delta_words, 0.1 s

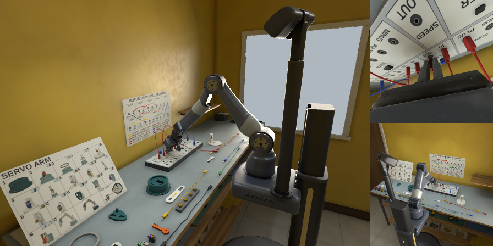R -125 547 1282, -39 80 46, -77 0 -64, 11. Base. Camera 606, -1 27 96, 100 3 0

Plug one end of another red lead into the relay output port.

R right 1 down 8 near 1 tipaway 0 close 11 B500500500
